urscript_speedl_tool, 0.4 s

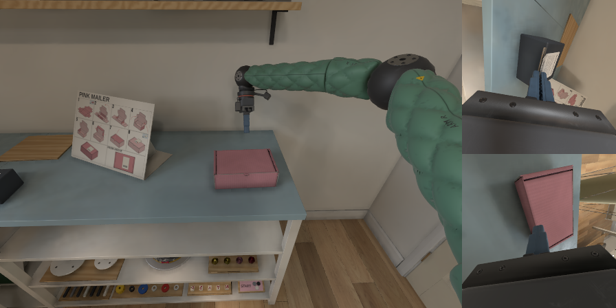R 66 407 741, 3 88 -47, 6 -47 -88, 0. L -850 471 443, -9 57 82, -7 -82 56, 3. Base. Head -2 35. Camera 561, 0 58 81, 100 0 0

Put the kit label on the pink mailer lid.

speedl(in_tool([-0.001, -0.003, 0.001, 0.00, 0.00, 0.00]), a=5) # right
rq_move(255) # right
speedl(in_tool([0.001, 0.023, -0.028, 0.00, 0.00, 0.00]), a=5) # left
rq_move(255) # left
set_base([0.000, 0.000, 0.000])
set_head([0.00, 0.00])
